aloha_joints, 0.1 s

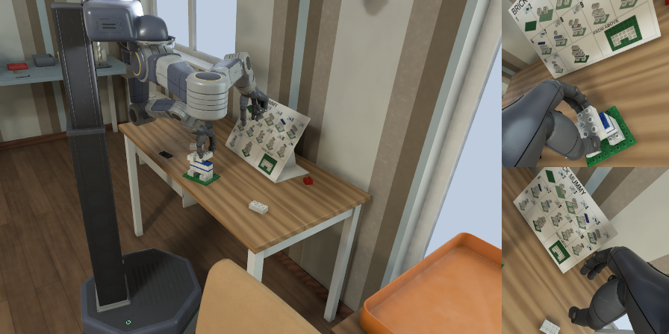R joints 73 87 -90 126 75 -56 21, 402 -178 322, 0 0 -100, 82 57 0, 53, tips 15 13 124, 24 81 125, 6 81 125, -10 40 66, -21 39 60. L joints -27 5 -41 102 -35 -110 90, 299 1 125, 0 0 -100, -84 -55 0, 42, tips 15 -19 124, 24 -76 126, 6 -76 125, -10 -43 56, -22 -42 51. Torso joints 655. Base. Camera -90 -1272 765, 37 80 -46, 92 -39 6
[-0.470, 0.081, -0.723, 1.774, -0.619, -1.912, 1.579, 0.44, 0.015, -0.019, 0.124, 0.024, -0.076, 0.126, 0.006, -0.076, 0.125, -0.010, -0.043, 0.056, -0.022, -0.042, 0.051, 1.281, 1.523, -1.574, 2.191, 1.307, -0.982, 0.373, 0.55, 0.015, 0.013, 0.124, 0.024, 0.081, 0.125, 0.006, 0.081, 0.125, -0.010, 0.040, 0.066, -0.021, 0.039, 0.060, 0.655, 0.000, 0.000, 0.000]

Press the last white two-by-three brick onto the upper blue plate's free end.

[-0.467, 0.079, -0.721, 1.774, -0.618, -1.907, 1.575, 0.29, 0.017, -0.041, 0.119, 0.023, -0.064, 0.124, 0.006, -0.064, 0.122, -0.010, -0.042, 0.056, -0.022, -0.042, 0.051, 1.281, 1.523, -1.574, 2.190, 1.308, -0.981, 0.372, 0.55, 0.015, 0.013, 0.124, 0.023, 0.081, 0.125, 0.006, 0.081, 0.125, -0.010, 0.040, 0.066, -0.021, 0.039, 0.059, 0.655, 0.000, 0.000, 0.000]
